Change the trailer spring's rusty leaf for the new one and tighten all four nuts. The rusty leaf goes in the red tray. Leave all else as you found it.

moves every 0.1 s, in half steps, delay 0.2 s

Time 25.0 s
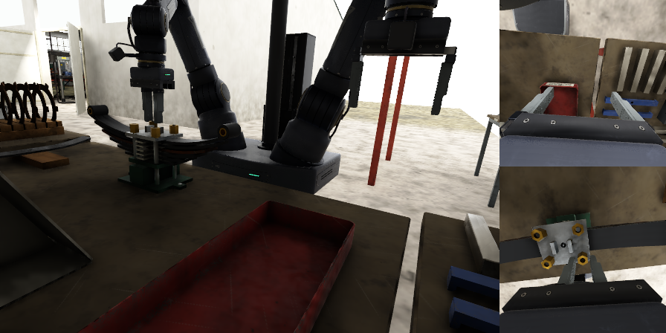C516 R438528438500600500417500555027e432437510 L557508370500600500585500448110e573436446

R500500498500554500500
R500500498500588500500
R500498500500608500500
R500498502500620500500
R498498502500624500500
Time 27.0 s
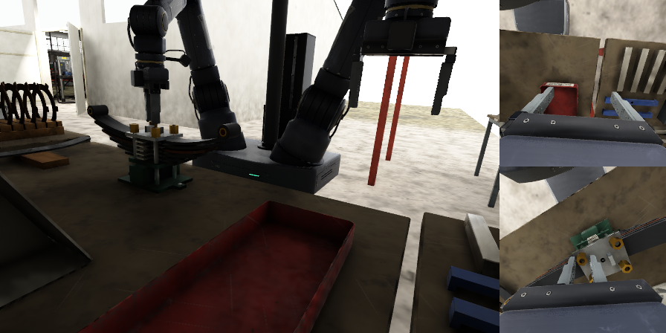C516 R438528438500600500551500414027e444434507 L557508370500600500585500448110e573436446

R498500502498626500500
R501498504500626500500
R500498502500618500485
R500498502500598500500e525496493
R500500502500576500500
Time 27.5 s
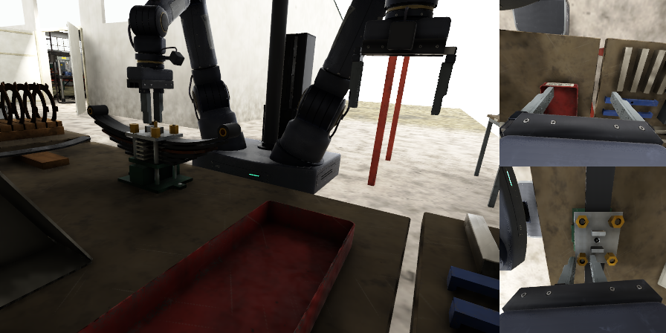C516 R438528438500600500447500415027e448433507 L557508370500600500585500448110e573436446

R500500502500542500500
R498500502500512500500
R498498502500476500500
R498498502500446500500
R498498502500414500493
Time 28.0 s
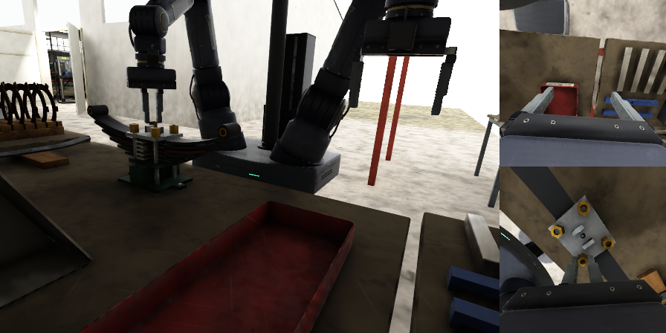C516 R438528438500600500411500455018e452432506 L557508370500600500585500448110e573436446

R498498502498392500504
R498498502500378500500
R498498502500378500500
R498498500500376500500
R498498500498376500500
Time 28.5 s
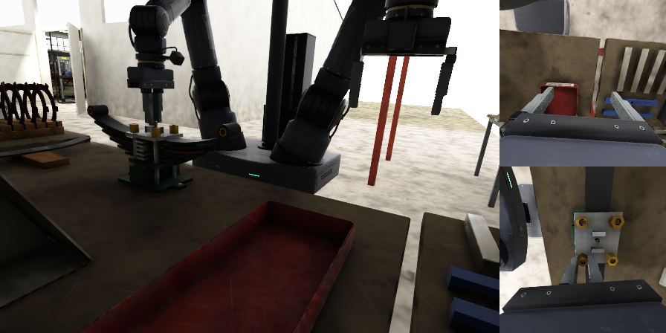C516 R439528438500600500465500406018e448433507 L557508370500600500585500448110e573436446

R498498500498374500500
R498498500498374500500
R498498498500374500500
R498498498500376500500
R500498498498376500500
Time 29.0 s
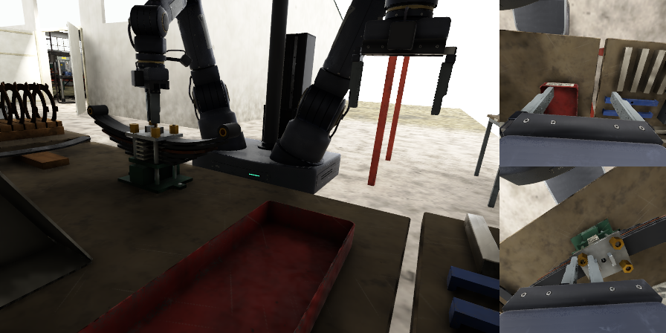C516 R438528438500600500567500426018e443434508 L557508370500600500585500448110e573436446

R500498498498376500500
R500498498498376500500
R502498498498376500500
R502498498498376498500
R502498498498376498500
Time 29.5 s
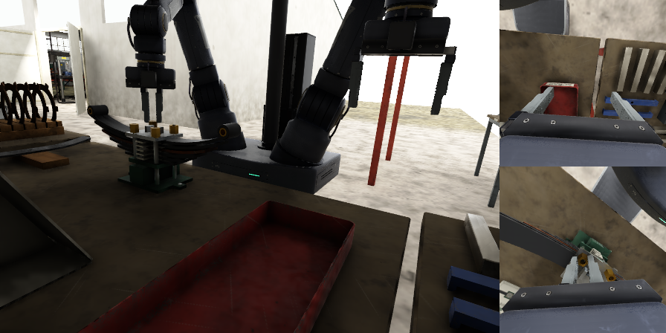C516 R438528438500600501597500525018e439435508 L556508370500600500585500448110e573436446

R502498498498376498500
R502498498498374500500
R504498499498374500500
R504498499500374500500
R504498499500376500500e494502501
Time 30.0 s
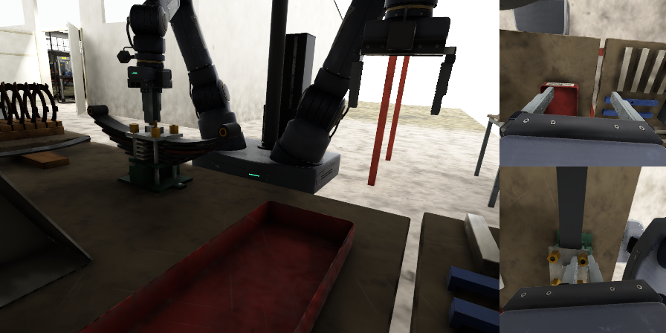C516 R438528438500600500524500597018e435436509 L556508370500600500585500448110e573436446

R504498499500376498500
R502498502500398498500
R502498502500426498510
R502498502500458500509
hold
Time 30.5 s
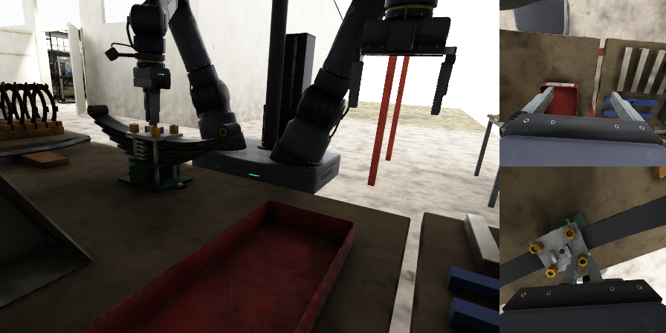C516 R438528438500600500429500570018e433437509 L556508370500600500585500448110e573436446

hold
R500498502498500498500
hold
R500500502500500500500
R500500502
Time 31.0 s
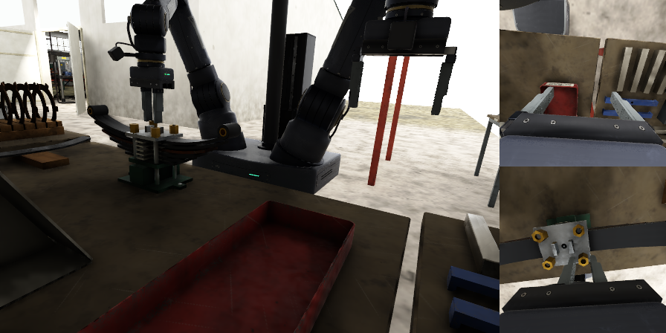C516 R438528438500600500417500555027e433437509 L557508370500600500585500448110e573436446

hold
hold
hold
R501500504500526500500
R501502504500554500500
R500502502500586500500
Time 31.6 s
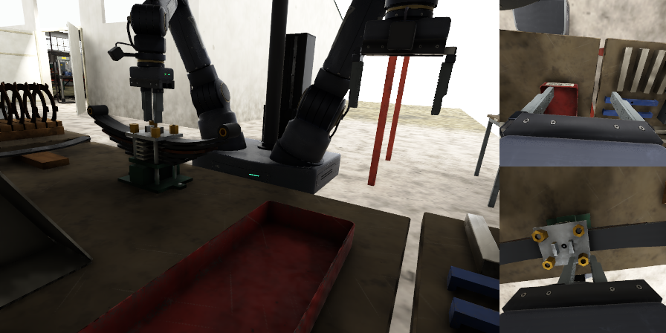C516 R438528438500600500417500555027e433437509 L557508370500600500585500448110e573436446

R500500502498608500500
R500498502498622500500
R500498502500624500500
R498498502500624500500
R500500502500624500500
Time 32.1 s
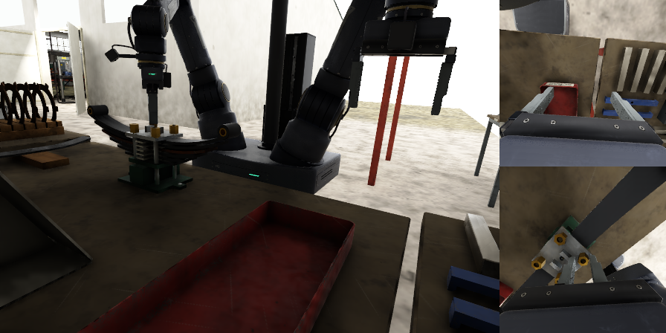C516 R438528438500600500477500597027e435436509 L557508370500600500585500448110e573436446

R500500502500622500500
R500500502500622500500
R500498502500624500500
R500498502500626500500
R500498502500622500500
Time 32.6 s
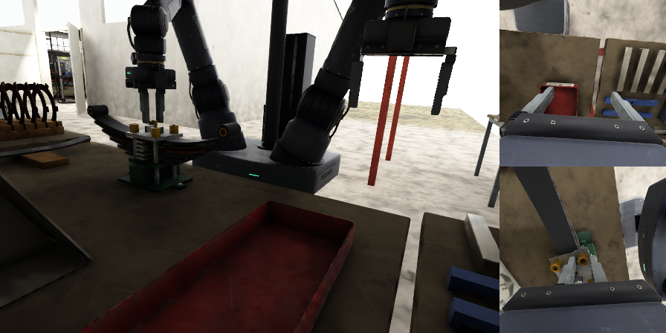C516 R438528438500600500576500566027e438435508 L557508370500600500585500448110e573436446

R500498502498622500500
R500498502498624500500
R498500502500624500500e520494496
R498500502500624500500
R500498502500622500500
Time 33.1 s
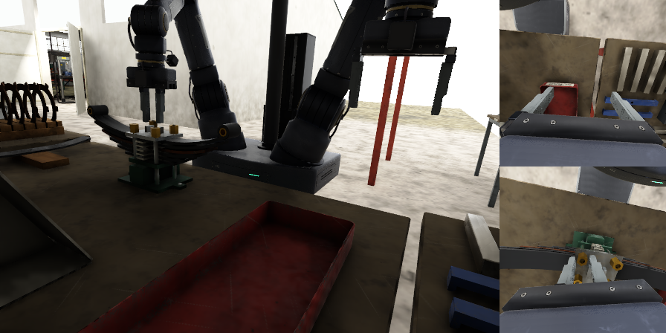C516 R438528438500600500593500463027e441435508 L557508370500600500585500448110e573436446

R501498504500622500500
R500500502498622500500
R500500502498622500500
R500500502500622500500
R500498502500622500500
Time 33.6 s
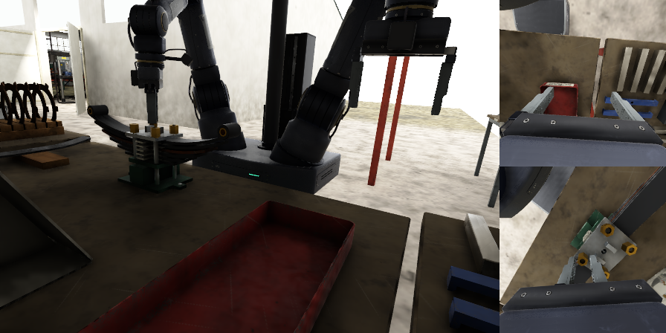C516 R438528438500600500510500400027e445433507 L557508370500600500585500448110e573436446

R500498502500618500485
R500498502498600500500
R498500502498574500500
R500500502500542500500
R500500502500510500500
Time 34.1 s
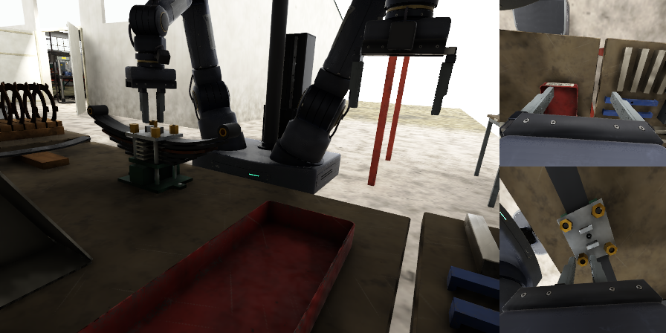C516 R438528438500600500420500440025e450433506 L557508370500600500585500448110e573436446

R500500502500476500500
R500500502500448500493
R500500502500414500504
R498500502500392500500
R498500502500380500500
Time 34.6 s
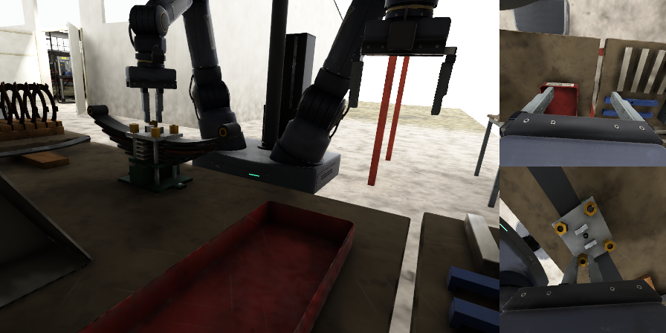C516 R438528438500600500420500441018e450433506 L557508370500600500585500448110e573436446

R498500502500378498500
R498500502500378498500
R498500502500374500500
R498500500498378500500
R498500500498378500500
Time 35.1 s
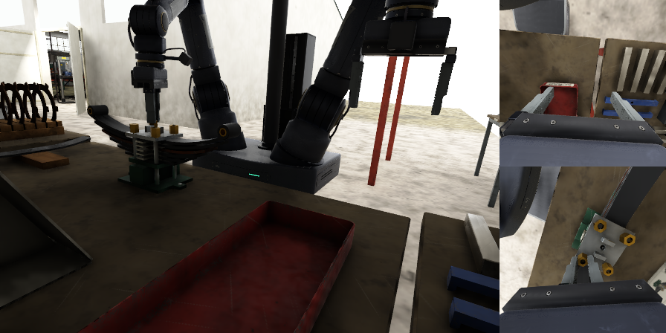C516 R438528438500600500509500400018e445434507 L557508370500600500585500448110e573436446

R498500500500378500500
R500500500500378500500e494502499
R500500500498376500500
R500500500498376500500
R500500500498376500500
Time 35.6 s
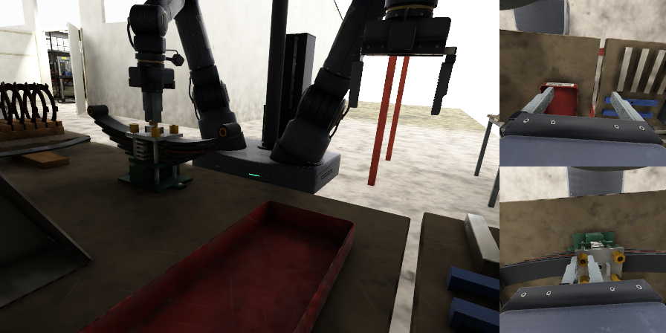C516 R438528438500600501592500460018e441434508 L556508370500600500585500448110e573436446

R500500500500376500500
R502500500500376500500
R502500500500374500500
R502500500498376500500
R502500500500374498500
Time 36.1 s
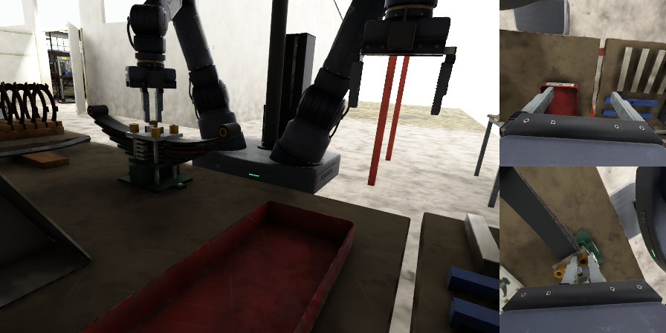C516 R438528438500600501578500563018e438435509 L556508370500600500585500448110e573436446

R502500500500374498500
R502500500500378498500
R502500502498378500500
R502500502498382500500
R502500502500398500500
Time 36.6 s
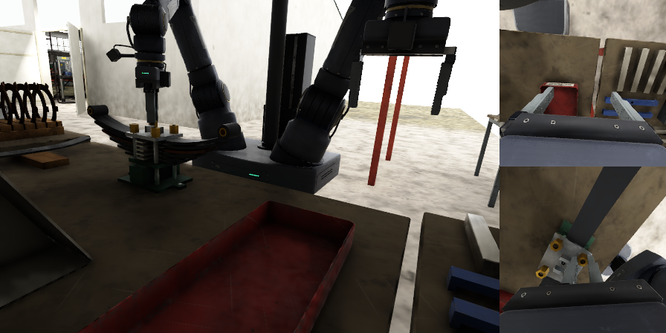C516 R438528438500600500479499598018e434437509 L556508370500600500585500448110e573436446

R502500502500424498510
R502500502500456498509
hold
hold
R500498502
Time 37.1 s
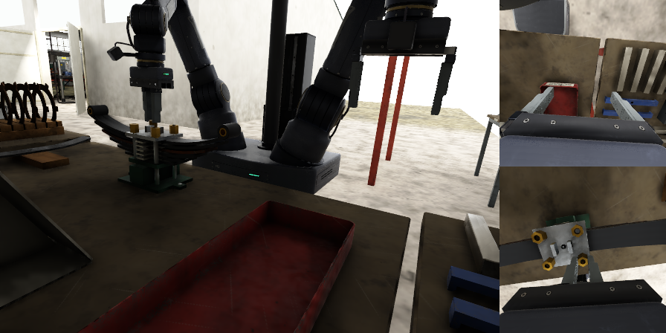C516 R438528438500600499417500556018e432437510 L556508370500600500585500448110e573436446

hold
hold
hold
R500502502500526500500
R500502502500554500500
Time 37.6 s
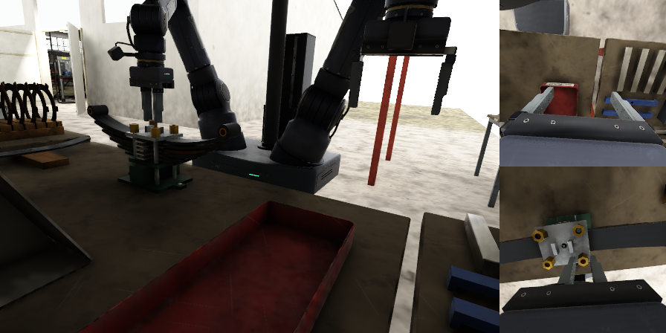C516 R438527438500600500417500555027e432437510 L557508370500600500585500448110e573436446

R501502504500586500500
R500500502500608500500
R500500502500620500500
R500498502500624500500
R500498502500622500500
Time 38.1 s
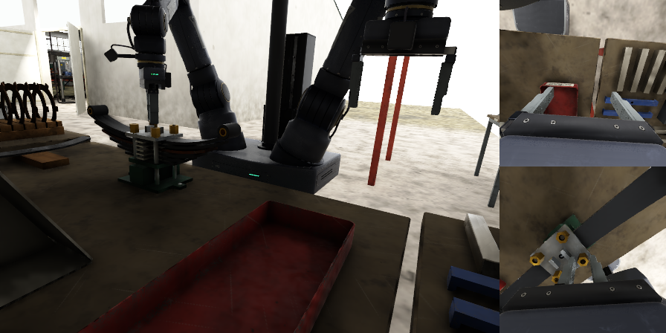C516 R438528438500600500468500595027e434437509 L557508370500600500585500448110e573436446

R500498502500624500500e520494496
R500500502500624500500
R500500502500622500500
R500500502500622500500
R498498502500622500500
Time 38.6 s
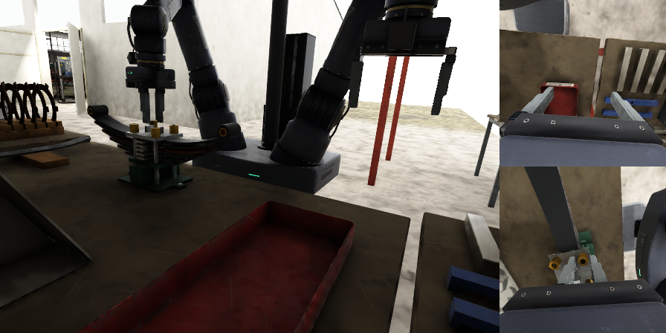C516 R438528438500600500569500573027e438436509 L557508370500600500585500448110e573436446

R498498502500624500500
R500498502500624500500
R500500502500624500500
R500500502500622500500
R501500504500624500500
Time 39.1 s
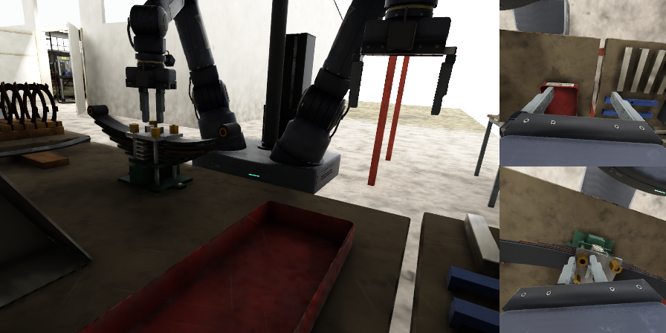C516 R438528438500600500596500473027e441435508 L557508370500600500585500448110e573436446

R500498502500624500500
R500498502498622500500
R500498502498620500500
R501500504500624500500
R500500502500624500500e525494493
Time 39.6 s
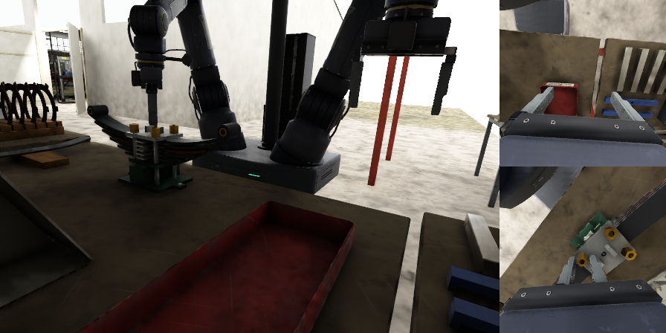C516 R438528438500600500521500402027e444434508 L557508370500600500585500448110e573436446

R500498502500624500500
R500498502500620500485
R498498502498600500500
R500500502498576500500
R500500502500542500500
